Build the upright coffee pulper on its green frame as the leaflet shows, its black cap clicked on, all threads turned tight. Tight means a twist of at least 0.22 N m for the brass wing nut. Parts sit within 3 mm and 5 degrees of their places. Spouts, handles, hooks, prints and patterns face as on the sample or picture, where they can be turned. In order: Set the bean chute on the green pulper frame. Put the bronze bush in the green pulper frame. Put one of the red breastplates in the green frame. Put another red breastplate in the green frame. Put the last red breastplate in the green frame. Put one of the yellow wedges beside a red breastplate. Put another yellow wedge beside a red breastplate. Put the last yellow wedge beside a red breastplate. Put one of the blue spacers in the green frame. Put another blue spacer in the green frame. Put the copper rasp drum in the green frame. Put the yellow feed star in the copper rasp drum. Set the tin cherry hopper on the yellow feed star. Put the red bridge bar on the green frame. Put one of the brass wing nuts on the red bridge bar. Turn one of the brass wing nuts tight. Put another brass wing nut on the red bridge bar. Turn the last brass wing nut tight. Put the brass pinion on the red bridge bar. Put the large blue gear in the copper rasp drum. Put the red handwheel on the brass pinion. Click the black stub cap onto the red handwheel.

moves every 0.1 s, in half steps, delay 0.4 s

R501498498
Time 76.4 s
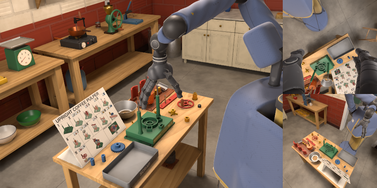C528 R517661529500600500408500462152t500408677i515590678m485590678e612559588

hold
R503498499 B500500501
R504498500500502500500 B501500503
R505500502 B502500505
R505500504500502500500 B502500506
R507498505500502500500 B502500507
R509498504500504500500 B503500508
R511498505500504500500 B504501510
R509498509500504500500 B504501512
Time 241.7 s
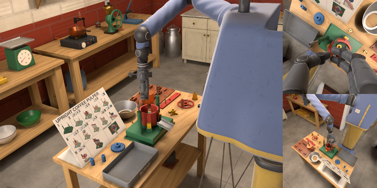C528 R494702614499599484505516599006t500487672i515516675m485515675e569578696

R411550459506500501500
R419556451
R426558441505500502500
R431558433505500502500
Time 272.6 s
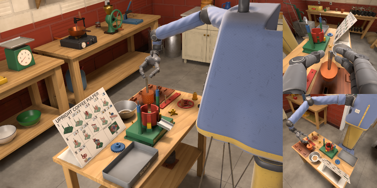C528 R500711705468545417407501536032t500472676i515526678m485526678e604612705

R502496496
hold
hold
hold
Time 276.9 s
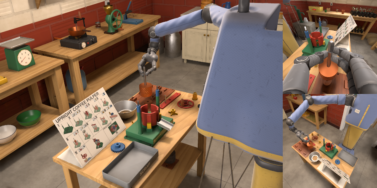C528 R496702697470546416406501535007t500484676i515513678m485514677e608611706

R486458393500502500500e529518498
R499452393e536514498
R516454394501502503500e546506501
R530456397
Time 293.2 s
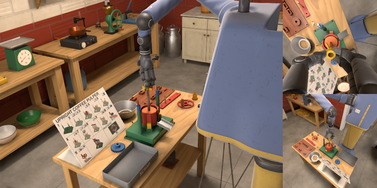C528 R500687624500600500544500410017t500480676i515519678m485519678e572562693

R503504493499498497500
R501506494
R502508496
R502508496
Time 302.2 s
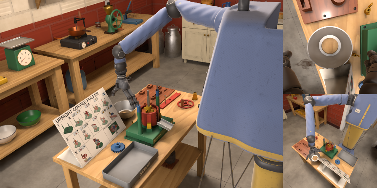C528 R459743672500600500567500426152t500381657i515617661m485617661e549595688

R502534496t500507506i500494503
R501532498t500508507i500494505m500494504
R501526498t500510508i500488508m500489507
R501520498t500512509i500488509m500487509
R502514496t500512508i500486508m500487508
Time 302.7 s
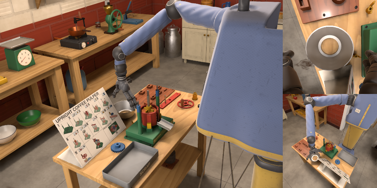C528 R459746672500600500567500426152t500387662i515610665m485610665e549597688

R502506496t500512507i500488506m500488506
Rt500510505i500495503m500494503
Rt500498499i500498502m500501500
Rt500503501i500499500m500498501
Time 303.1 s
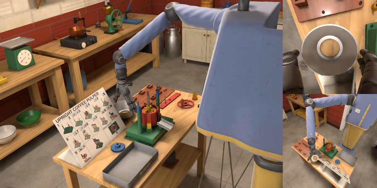C528 R459752672500600500567500426152t500398671i515599673m485599673e547601687

R501498498t500512504i500490503m500488504
Rt500524508i500483505m500480506
Rt500525508i500482506m500479507
R501496498t500529510i500478508m500475508
R501492498t500526509i500480507m500478507
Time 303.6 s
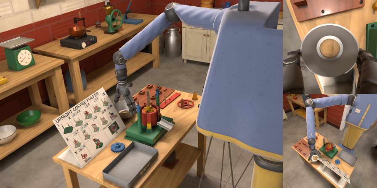C528 R459753672500600500567500426152t500403674i515594676m485595676e547602687

R501488498t500524509i500482507m500479507
R501484498t500520507i500486505m500484505
R501478498t500517507i500488505m500486505
R502482496t500519507i500487505m500485505
R502488496t500520507i500486505m500484505
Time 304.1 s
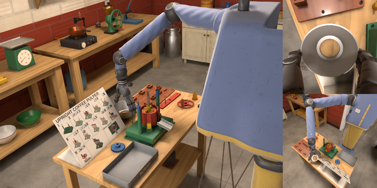C528 R459752672500600500567500426152t500405675i515591677m485591677e547602687

hold
Rt500519507i500487505m500485505
R499494497
R502484496
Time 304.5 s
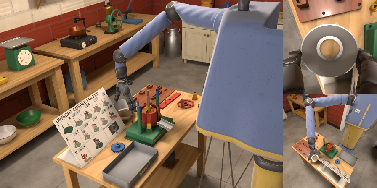C528 R459750672500600500567500426152t500404675i515592678m485591677e548600688

R502468496
R502444496e504466502
R502424495
R507404490
R513396486
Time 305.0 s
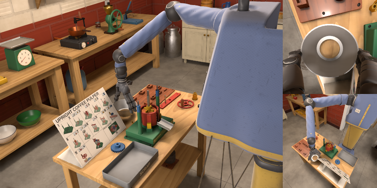C528 R459749672500600500567500426152t500405675i515592678m485591677e548600688

R515388480501500498500
R519390476e521438503
R523394468
R530398463
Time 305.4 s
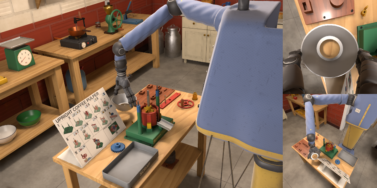C528 R460735672499600500567500426152t500405675i515592678m485591677e552590689

R536402457
R540406450e528448501
R547410444t500518507i500488504
R549418439
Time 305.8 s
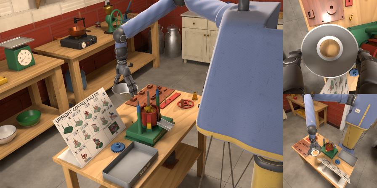C528 R464713667499600501567501426152t500405675i515592678m485591677e558577691

R553426434
R557432431
R559440426e522468499
R563452421e519472497
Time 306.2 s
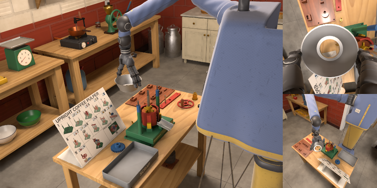C528 R472694658499600501567501426152t500405675i515592678m485591677e566566692

R567476418e512486499
R567500418499500497500e502502501
R558538429e488524503
R544572445499500497500t500520507i500488504m500484505e476544505
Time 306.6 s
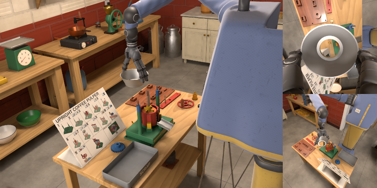C528 R482681646499600501567501426152t500404675i515592677m485591677e573558693

R530592463e472556505
R519594476
R510584487t500521507i500486505m500482506
R508572492t500522507i500485505m500481506
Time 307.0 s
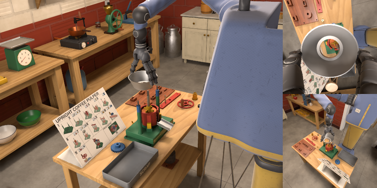C528 R496680628500600501567501426152t500404675i515592677m485591677e573557692

R502550495
R502532495m500480506e495524502
R502516496t500523508i500484506e499512502
R502508496t500521507i500486505m500481506e500508500
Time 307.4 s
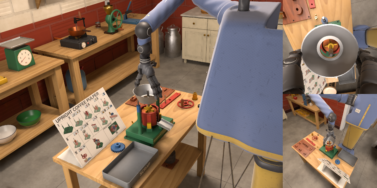C528 R501700623501600501567500426152t500405675i515592677m485592677e567569693

Rt500520507m500482506
Rt500519507i500487505m500483506
Rt500518507i500488505m500484506
Ri500489504m500484505
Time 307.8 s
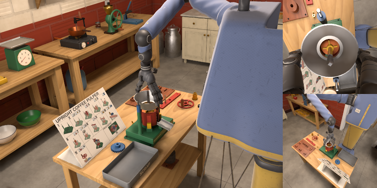C528 R501708622501600501567500426152t500405675i515592677m485591677e564574693

Rt500517506
R500502496t500518507
R500508496503500499500
R502512496
R502510496
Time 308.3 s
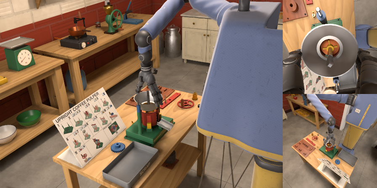C528 R501709622501600501567500426152t500405675i515592678m485591677e564575693

R501510498
R501508498
R501504498
R501500498
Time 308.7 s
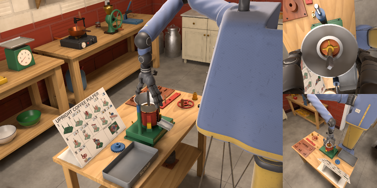C528 R501712622501600502567500426152t500404675i515592677m485591677e562576692

hold
hold
Rt500509504i500494502m500492503
Rt500499500i500499500m500500501
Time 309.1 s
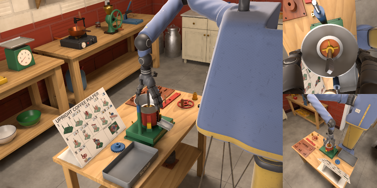C528 R501714622501600502567500426152t500404675i515592677m485591677e562578693

Rt500499499i500501499m500501500
Rt500498498i500503498m500502499
Rt500497498i500504498m500503499
Rt500493495i500508495m500508495
Rt500492494i500510494m500512492
R500496496t500494496m500508494
Rt500497498i500504497
hold
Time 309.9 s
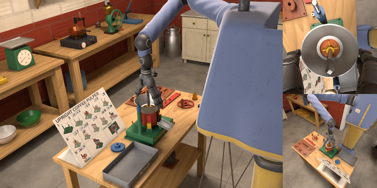C528 R501714622501600502567501426152t500401673i515595675m485595676e562578693

R501490498t500501500
R501478498
R502470496
R502468496
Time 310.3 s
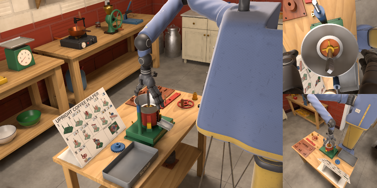C528 R501714622501600502567501426152t500394668i515604670m485604669e562578693

R502474496
R501482498
hold
hold
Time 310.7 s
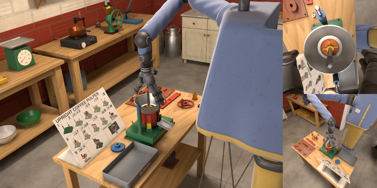C528 R501710622501600502567501426152t500395668i515604670m485604669e563576693

hold
R502496496t500501501i500500501m500499501
Rt500504503i500496503m500496503
Rt500508506i500491506m500491506
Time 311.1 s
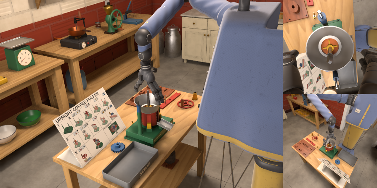C528 R501707622501600502567501426152t500395668i515604670m485604669e564574693

Rt500511507i500488507m500488507
Rt500510506i500490506m500489506
hold
hold
Rm500499501
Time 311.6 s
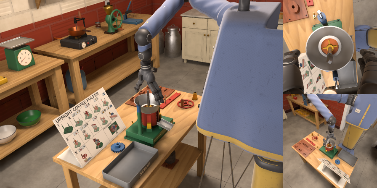C528 R501707622501600502567501426152t500400672i515599673m485599673e564574693

hold
R501480498t500508500i500491500m500490500
R502450501t500512500i500488500m500487500e519468502
R509430519500498500500t500511500i500488500m500488500e544456509
R521426546498496499500t500509500i500489500m500489500e578462521
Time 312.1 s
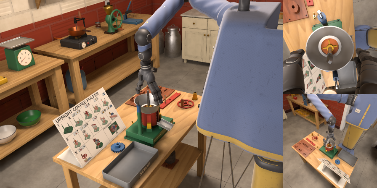C528 R501707622501600502567501426152t500408677i515591678m485591678e564574693

R533446574498496499500t500507500i500489500m500488500e602482532
R540476592498496499500t500506500i500489500m500488500e607502534
R543508600501496498500t500506500i500489500m500489500e603522534
R543526600501494498500t500507499i500489500m500488500e594532529
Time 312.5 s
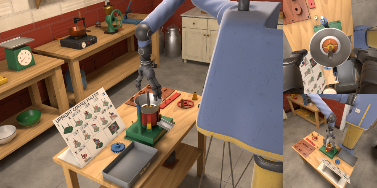C528 R501699624501600502567501426137t500419677i515579678m485578678e568568693

R540536597500494500500t500507499i500489500m500488500e590536524
R539542594500494500500t500508500i500489500m500488500e583534519
R541546595t500509500i500488500m500488500
R542548593502496501500t500509500i500488498m500488494
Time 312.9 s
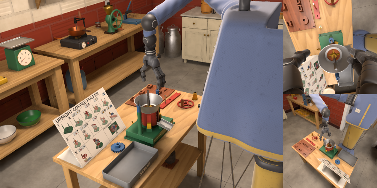C528 R510693642501600500570499428117t500427677i515567678m485565678e589567699

R542548593502494501500t500509499i500488492m500488489
R540550592502494501500t500509500i500488487m500488484
R539552589500494500500t500509500i500492488m500496493e562554508
R539556589500494500500t500512494m500497493
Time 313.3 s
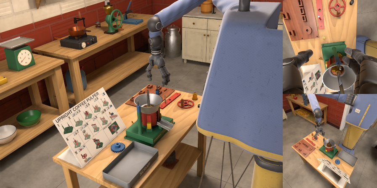C528 R518702663502600499573498431094t500436677i515553678m485551678e607574703

R538560587502494501500t500512490i500497495
R537562584502494501500t500512486
R533566578t500509493i500497497m500498498
R529572572502496501500t500507501i500494497m500494498e508526501
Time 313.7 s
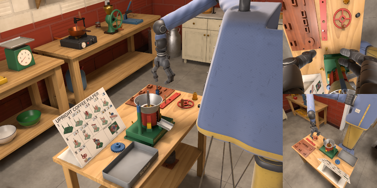C528 R527713683502600499576498435067t500447677i515538667m485536664e621583705

R526574560502496501500t500498502i500501499m500500501e504532502
R519572541502496501500t500499495m500501501e505552502
R512562523t500499493m500503501
R507546510
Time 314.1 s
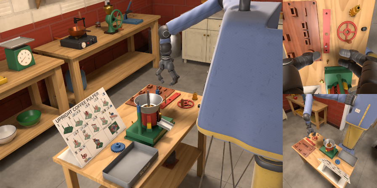C528 R535727701502600498578497438050t500462664i515535662m485535661e629591706

R499528502
R500514496
R500504496
hold
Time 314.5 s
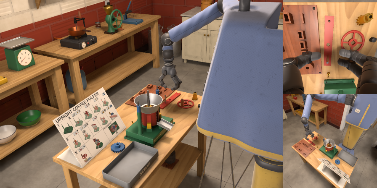C528 R539741710502600498580497440049t500463663i515534661m485534661e629599706

hold
R501496498
hold
R502504496e503520499
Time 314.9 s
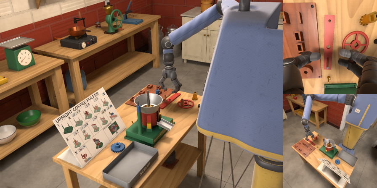C528 R539747711502600499580498440049t500463660i515535661m485535661e628601706

R503522497
R508538497
R505546498
R503548497
R501548498
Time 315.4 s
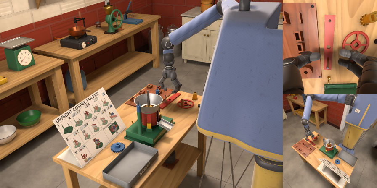C528 R539747711502600499580498440049t500463660i515535661m485535661e629602706

R499542497
R502532496
R501520498t500508499i500491500m500492499
R502512496t500501500i500499500m500499500
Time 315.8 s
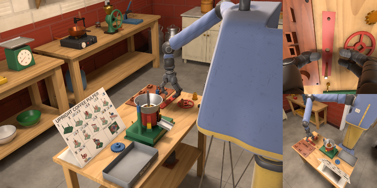C528 R540758711502600498580498440049t500463660i515535661m485535661e626607706

R501506498t500503499i500498499m500498499
R502500496t500502499i500500499m500500499
R503498499t500501499i500500499m500500499
R507498503t500505499i500496499m500497499
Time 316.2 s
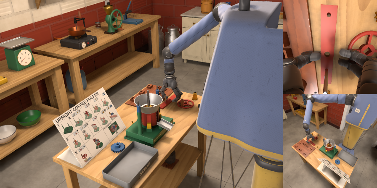C528 R540766711502600499580498440047t500464660i515534661m485534661e623610706

R517498512t500504499e502496501
R527498523
R536498531m500498500
R543498536t500502500i500499500e534512497
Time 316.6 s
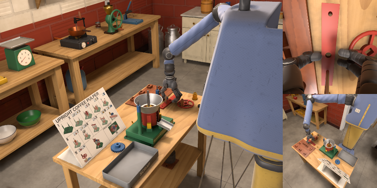C528 R540767711502600499580498440042t500467659i515532660m485532660e623611706

R544498539i500499500e537518496
R541498536t500503500i500498500m500499500e532514497
R533498530m500498499
R522498519
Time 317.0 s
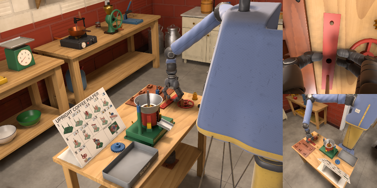C528 R545767716501600499580498440037t500469658i515528659m485529660e626610706

R513498510t500501500i500499500m500499500
Rt500499500i500499500m500501501
Rt500498500i500502500m500503501
Rt500496500i500503500m500504500
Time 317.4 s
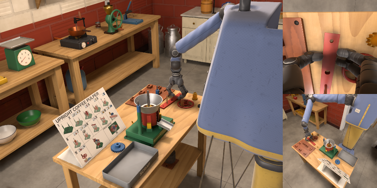C528 R553767723501600498580498440035t500471658i515528659m485528659e634611705

R499498497t500495500i500505500m500505500
Rt500495501i500505501m500506501
Ri500504501
hold
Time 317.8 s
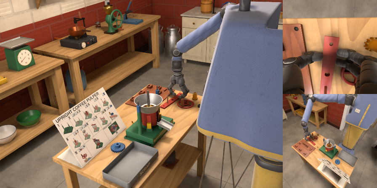C528 R555767725502600499580498439036t500470658i515528659m485528660e635611705

Rt500499501i500502501
hold
hold
R485496476500502500500
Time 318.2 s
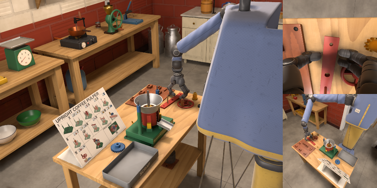C528 R555767725502600499580498440047t500464659i515533660m485534660e635611705

R466494454499506502500
R457494444499506502500
R462496448499506502500
R469496456499506502500m500501501
R479496469500506500500
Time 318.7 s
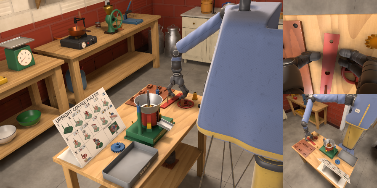C528 R552767722501600498579498439049t500463660i515535661m485535661e635612705

R487496479
R494498489e487500501
Re491498500
Ri500501501
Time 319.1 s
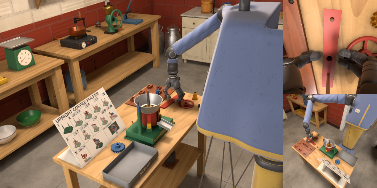C528 R545767714500600498577499436049t500463660i515535661m485535661e630613705

hold
Ri500501501
hold
Ri500501501
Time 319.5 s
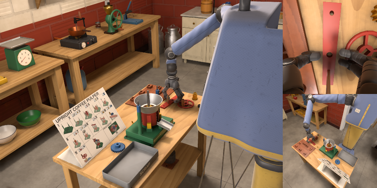C528 R543767711501600498576498435049t500463660i515535661m485535661e628613705

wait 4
R502500505
R506504511
R505508509
R503510503503498499500t500504499i500496499m500496499
R502510501t500511499i500489499m500488499
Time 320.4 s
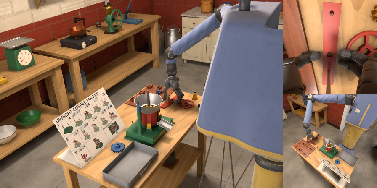C528 R543767711501600498576498435049t500464660i515535661m485535661e628613705

R503510499t500503499i500497499m500497499
Rt500507498i500494498m500494498
R506510496t500512494i500493496m500492496
Rt500519492i500486494m500485493
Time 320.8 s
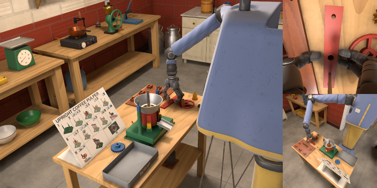C528 R544768713501600498576498435048t500465659i515535661m485535661e627613705

Rt500517494m500487495
Rt500516495i500488496
Rm500487495
Rt500516494
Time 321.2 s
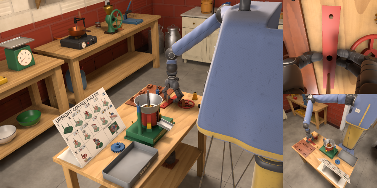C528 R543768714500600500576500435037t500469657i515528659m485528660e628613705

hold
hold
hold
hold
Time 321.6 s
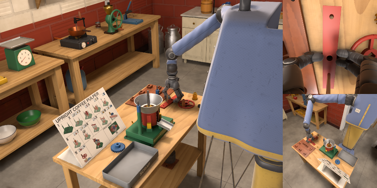C528 R543768714500600500576500435034t500471657i515527658m485527659e628613705

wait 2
R503502497
R503496497
R503488497
R502480496
R502482496
Rt500518491i500487495m500486494
